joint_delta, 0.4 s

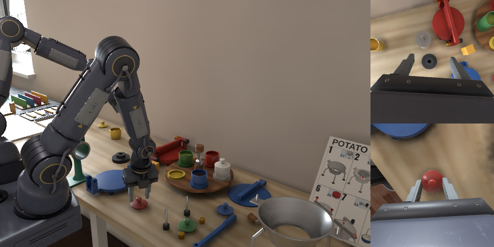R joints 11 28 -7 129 -3 16 -81, 354 -235 40, 10 23 -97, 91 -42 -1, 46. L joints -14 27 4 99 -31 35 15, 551 96 224, 44 -16 -88, -35 -94 0, 80. Torso joints 542. Base. Camera -332 -1048 687, 71 62 -34, 66 -75 1

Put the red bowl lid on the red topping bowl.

R510517504499500483495465 L499501500500500500501500 B500500500
